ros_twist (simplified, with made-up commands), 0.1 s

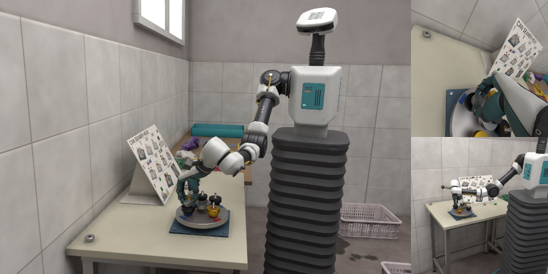R 519 -363 947, -1 1 -100, -36 -93 -1, 23, tips 14 28 124, 24 66 125, 6 65 125, -10 43 56, -22 41 51. Base. Camera 1445 43 1379, -92 -35 -20, -36 93 2

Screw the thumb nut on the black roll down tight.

twist: {linear: {x: -0.003, y: 0.000, z: 0.021}, angular: {x: 0.01, y: 0.00, z: 2.09}}
gripper: {position: 0.025}
thumb: {thumb_x: -0.009, thumb_y: -0.032, thumb_z: 0.005}
index: {index_x: -0.001, index_y: 0.022, index_z: 0.000}
middle: {middle_x: -0.001, middle_y: 0.021, middle_z: 0.001}
ring: {ring_x: 0.001, ring_y: -0.009, ring_z: 0.009}
little: {little_x: 0.000, little_y: 0.000, little_z: 0.000}
cmd_vel: {linear: {x: 0.000, y: 0.000}, angular: {z: 0.00}}
